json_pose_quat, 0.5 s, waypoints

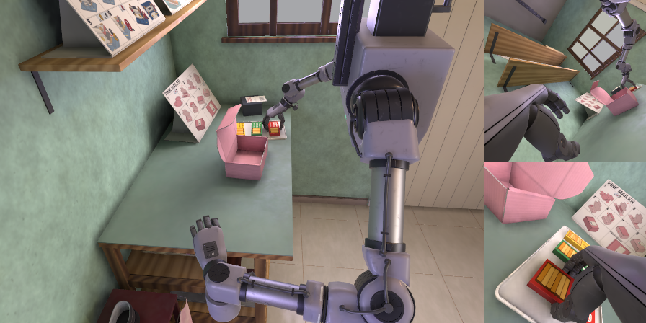R 316 -645 819, 0 0 -100, 98 19 0, 51, tips 15 14 124, 24 80 125, 5 80 125, -14 80 122, -34 75 110. L 419 242 972, 33 -72 -61, -25 56 -79, 51, tips 15 -14 125, 24 -80 125, 5 -80 125, -14 -81 122, -35 -81 109. Base. Camera 214 819 1653, 15 -80 -58, -99 -16 -4
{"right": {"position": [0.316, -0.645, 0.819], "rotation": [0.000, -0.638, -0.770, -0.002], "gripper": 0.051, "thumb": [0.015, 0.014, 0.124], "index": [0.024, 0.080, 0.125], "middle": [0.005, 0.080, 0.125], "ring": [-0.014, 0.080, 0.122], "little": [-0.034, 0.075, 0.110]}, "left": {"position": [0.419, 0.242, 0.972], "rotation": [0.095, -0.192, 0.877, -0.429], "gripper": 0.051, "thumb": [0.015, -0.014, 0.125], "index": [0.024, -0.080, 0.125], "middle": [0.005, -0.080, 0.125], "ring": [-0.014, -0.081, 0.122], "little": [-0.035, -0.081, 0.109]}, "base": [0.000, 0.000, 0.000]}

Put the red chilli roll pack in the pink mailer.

{"right": {"position": [0.324, -0.641, 0.855], "rotation": [0.037, -0.641, -0.766, 0.040], "gripper": 0.036, "thumb": [0.016, 0.029, 0.122], "index": [0.023, 0.072, 0.124], "middle": [0.005, 0.075, 0.124], "ring": [-0.014, 0.078, 0.122], "little": [-0.034, 0.074, 0.110]}, "left": {"index": [0.024, -0.080, 0.126]}}
